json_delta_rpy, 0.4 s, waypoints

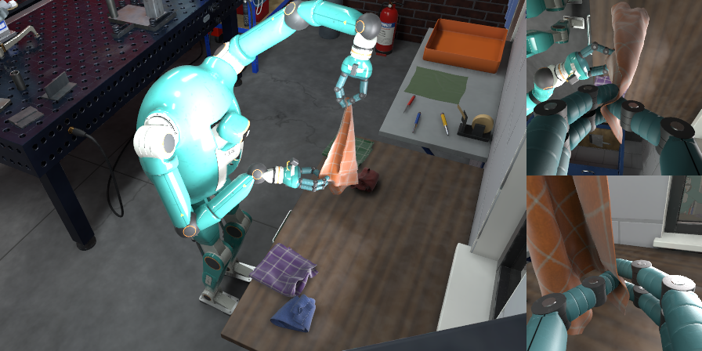R 483 15 964, 91 38 -13, 39 -92 0, 0, tips 0 -4 142, 12 5 145, -12 7 145. L 516 86 1246, -9 -25 -96, 100 -2 -9, 0, tips 0 2 142, 12 -4 144, -12 -7 146. Base. Camera 800 -1060 2078, -33 63 -70, 91 42 -4

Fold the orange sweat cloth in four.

{"right": {"position": {"x": -5.9, "y": -32.9, "z": 19.5}, "rotation": {"roll": -2.8, "pitch": 5.3, "yaw": 13.8}, "thumb": {"thumb_x": 0.0, "thumb_y": 16.0, "thumb_z": -9.3}, "index": {"index_x": 0.0, "index_y": -13.4, "index_z": -6.4}, "middle": {"middle_x": 0.0, "middle_y": -15.0, "middle_z": -7.0}}, "left": {"position": {"x": -5.8, "y": 9.7, "z": 2.8}, "rotation": {"roll": -5.5, "pitch": -0.5, "yaw": 0.6}, "thumb": {"thumb_x": 0.0, "thumb_y": -15.3, "thumb_z": -9.7}, "index": {"index_x": 0.0, "index_y": 11.9, "index_z": -5.8}, "middle": {"middle_x": 0.0, "middle_y": 16.4, "middle_z": -8.4}}}
